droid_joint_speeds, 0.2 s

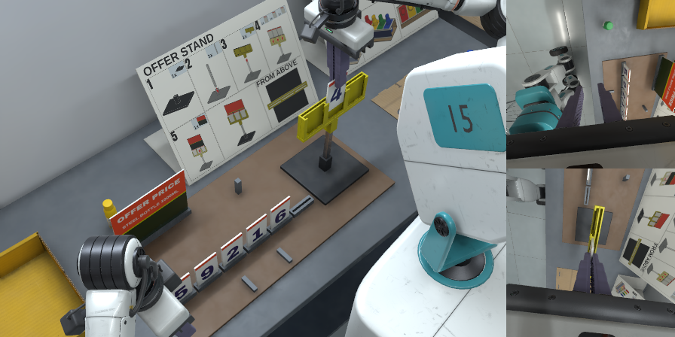R joints 136 37 -116 83 -61 104 -46, 470 -268 303, -1 -14 -99, 100 -8 0, 3. L joints 123 73 -86 112 -54 109 -44, 330 295 287, -2 -24 -97, 100 -8 0, 30. Torso joints 351. Base. Camera -25 497 1146, 43 -45 -78, -73 -68 -1

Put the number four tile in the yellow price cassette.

[-0.09, 0.09, -0.08, 0.24, -0.07, -0.22, 0.10, 1.00, 0.00, 0.01, 0.00, 0.00, 0.00, 0.00, 0.00, 0.76, 0.001, 0.000, 0.000, 0.00]
